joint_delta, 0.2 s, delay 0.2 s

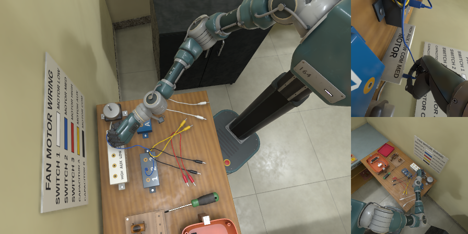R joints 6 38 -24 89 -32 -22 7, 612 -319 79, 67 -59 -44, 70 70 12, 0, tips 15 35 107, 18 55 109, 7 45 62, -10 43 55, -23 42 51. Torso joints 825. Base. Camera 578 -34 865, -25 -22 -94, -77 64 6

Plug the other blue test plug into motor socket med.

R500500500501501499500509t502494501i499510499m500499510r500498506l501498506 B500500500
